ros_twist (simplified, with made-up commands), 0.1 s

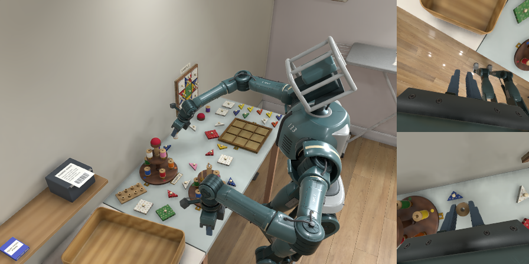R 656 -261 104, 40 -14 -90, -33 -94 0, 28. L 390 428 247, 0 0 -100, -9 -100 0, 15. Base. Camera 316 1167 1241, 12 -78 -61, -99 -14 -1

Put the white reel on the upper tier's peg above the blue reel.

right_twist: {linear: {x: -0.109, y: 0.192, z: 0.065}, angular: {x: 0.05, y: 0.05, z: 0.65}}
right_gripper: {position: 0.000}
left_twist: {linear: {x: 0.000, y: 0.000, z: 0.000}, angular: {x: 0.00, y: 0.00, z: 0.00}}
left_gripper: {position: 0.015}
cmd_vel: {linear: {x: 0.000, y: 0.000}, angular: {z: 0.00}}
